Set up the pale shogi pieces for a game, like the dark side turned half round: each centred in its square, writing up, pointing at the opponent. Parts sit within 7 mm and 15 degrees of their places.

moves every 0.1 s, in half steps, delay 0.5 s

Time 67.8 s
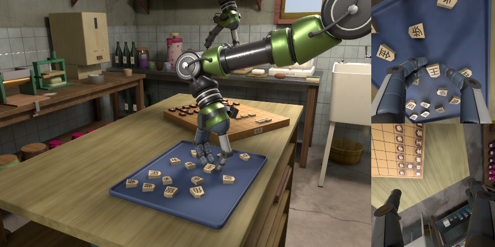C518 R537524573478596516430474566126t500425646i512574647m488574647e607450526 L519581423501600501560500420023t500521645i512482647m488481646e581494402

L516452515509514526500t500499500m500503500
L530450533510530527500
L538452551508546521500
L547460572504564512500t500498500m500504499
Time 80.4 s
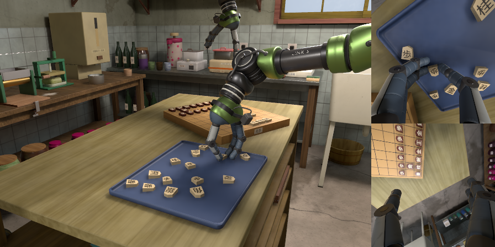C518 R537524573478596516430474566126t500425646i512574647m488574647e607450526 L528581436501600499412500452016t500518646i512485647m488484647e606499392

L506452521502500499500t500499500i500499501m500504499
L510452540503506498500
L513454560505510494500
L517462582507514492500t500498499
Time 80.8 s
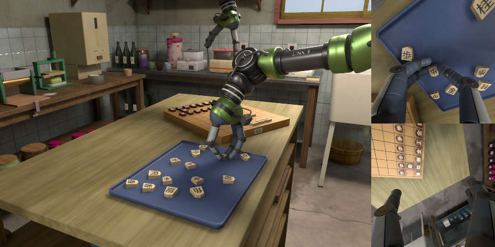C518 R537524573479596515430474566126t500425646i512574647m488574647e607450526 L528581436501600500412500453013t500516645i512488645m488484646e606499391

L518470601508516491500
L524484615508516491500
L524490625511516492500
L525494626511514492500
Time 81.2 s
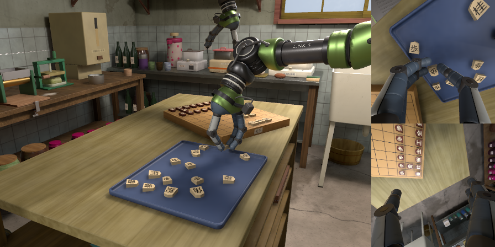C518 R537524573479596516430474566126t500425646i512574647m488574647e607450526 L529574439501600500412501453013t500516645i512488646m488484646e607499391

L525496626510512490500
L524496622510510490500
L524496615510508490500
L520496600508506491500t500497500i500501500
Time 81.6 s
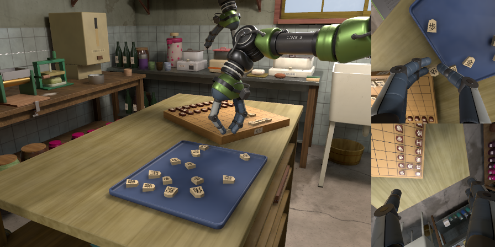C518 R537524573479596516430474566126t500425646i512574647m488574647e607450526 L532569455506600504408507461013t500516645i512488646m488484646e602498396

L518498584507504492500m500504499
L514506565505504494500
L510516547t500498499
L508524527
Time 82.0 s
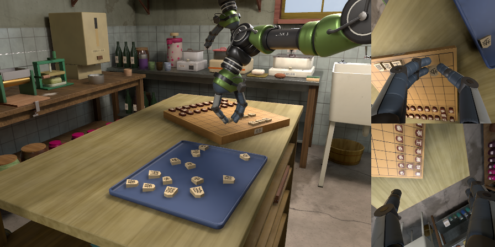C518 R537524573479596516430474566126t500425646i512574647m488574647e607450526 L536568478512599508406514468013t500516645i512488646m488484646e595496408

L504528512
L502524503503500500500
L500518500
hold
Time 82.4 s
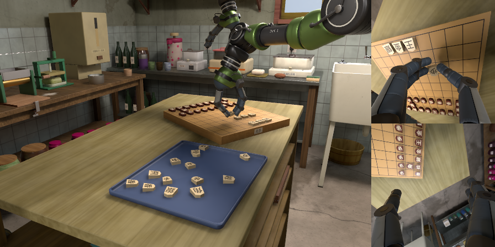C518 R537524573479596515430474566126t500425646i512574647m488574647e607450526 L540569494517598512406520472013t500516646i512488646m488484647e591492419

hold
hold
Lm500503499
L502498499500502500500t500499500m500501500
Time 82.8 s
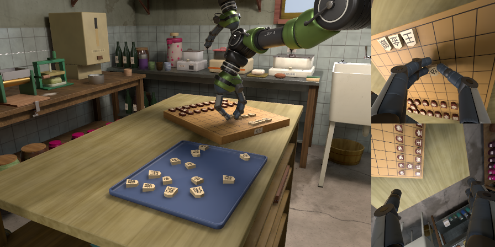C518 R537524573478596515430474566126t500425646i512574647m488574647e607450526 L540573498518598513406521473013t500516645i512489646m488484647e589490423

Lt500501500i500499500m500499500
Lt500502500i500497500m500498500
L500488497t500504500i500496500m500497500
L501476494500498500500t500505500i500495500m500496500
L502464486i500493500m500497500
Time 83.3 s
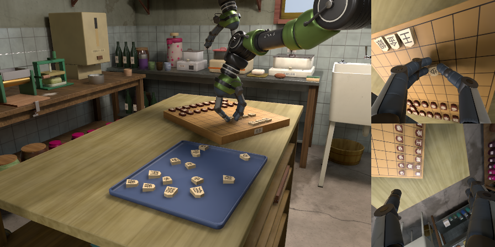C518 R537524573479596515430474566126t500425646i512574647m488574647e607450526 L540574498518597513406521473013t500516645i512489646m488484647e589490424

L504462472498500501500t500503500
L503472448496502505500
L504486425495502506500i500498501
L505498396494502509500
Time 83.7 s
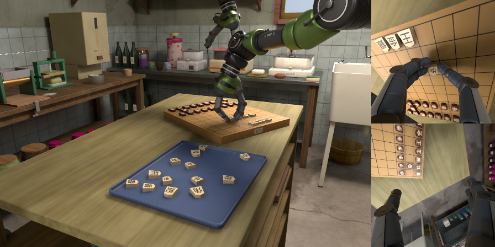C518 R537524573479596515430474566126t500425646i512574647m488574647e607450526 L540574498518597513406521474017t500518645i512486646m488482647e589490424

L506500375493502510500
L506502358491500512500
L508502351490498513500
L508502351490496513500
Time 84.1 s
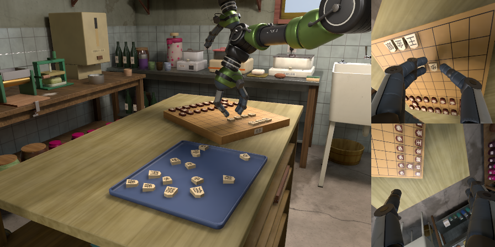C518 R537524573479596515430474566126t500425646i512574647m488574647e607450526 L540568494517598512406520474026t500522645i512480646m488479647e591493419

L508504357490494513500
L506516375491492512500
L505530394493492510500
L504538419495492506500
